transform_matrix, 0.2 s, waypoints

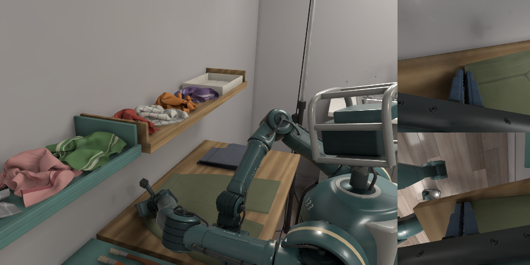R 318 105 815, 0 1 -100, 98 19 0, 4. L 731 28 819, 79 -25 -56, -29 -96 0, 5. Base. Camera -49 805 1509, 53 -78 -33, -83 -56 1
right matrix: -0.191 0.982 -0.004 0.318 0.981 0.191 0.009 0.105 0.009 -0.002 -1.000 0.815; gripper: 0.004
left matrix: 0.536 -0.294 0.792 0.731 -0.163 -0.956 -0.245 0.028 0.829 0.003 -0.560 0.819; gripper: 0.005
base: 0.000 0.000 0.000

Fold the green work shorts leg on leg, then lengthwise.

right matrix: -0.191 0.982 -0.002 0.320 0.981 0.191 0.011 0.104 0.011 0.000 -1.000 0.819; gripper: 0.003
left matrix: 0.539 -0.299 0.788 0.731 -0.169 -0.954 -0.246 0.028 0.825 -0.001 -0.565 0.818; gripper: 0.003
